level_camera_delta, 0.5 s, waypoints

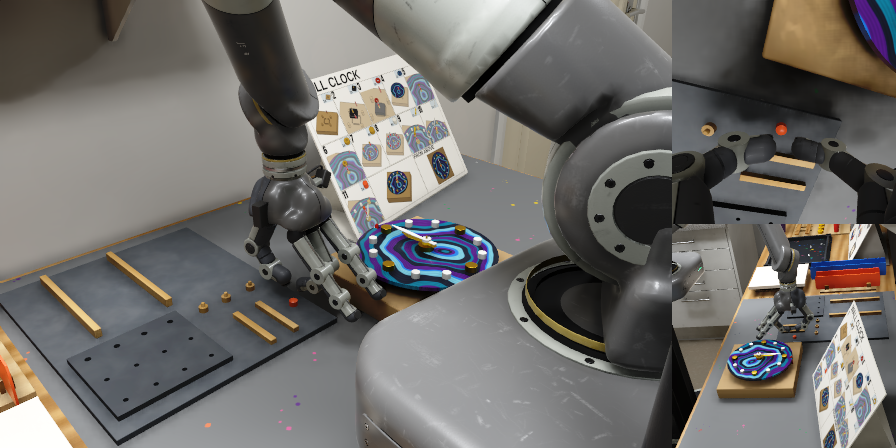R -66 485 778, 3 100 -2, 82 -4 -57, 14, tips 0 -20 158, 30 125 157, 0 17 160, -30 122 159. Base. Camera 529, 0 44 90, 100 1 0

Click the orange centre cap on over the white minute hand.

R499527500500500500501t500501500i500500500m500501500r500503497 B500500500
